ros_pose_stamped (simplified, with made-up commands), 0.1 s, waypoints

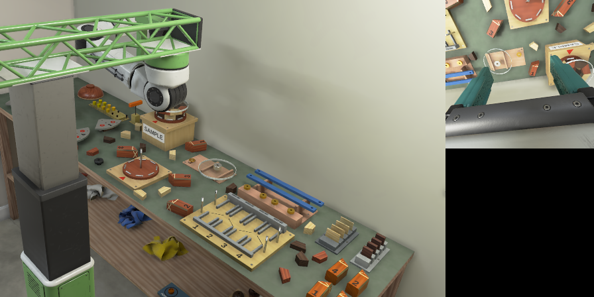R 596 290 449, 1 0 -100, -5 100 0, 94. Base. Camera -601 -1085 1126, 66 58 -48, 69 -72 10
pose: {position: {x: 0.5962, y: 0.2902, z: 0.4487}, orientation: {x: -0.026, y: 1.000, z: 0.000, w: 0.004}}
gripper: {position: 0.0940}
base: {forward: 0.0000, left: 0.0000, turn_left: 0.000}

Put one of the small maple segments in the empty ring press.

pose: {position: {x: 0.6206, y: 0.3015, z: 0.3807}, orientation: {x: -0.106, y: 0.994, z: 0.001, w: 0.018}}
gripper: {position: 0.0559}
base: {forward: 0.0002, left: 0.0003, turn_left: 0.000}
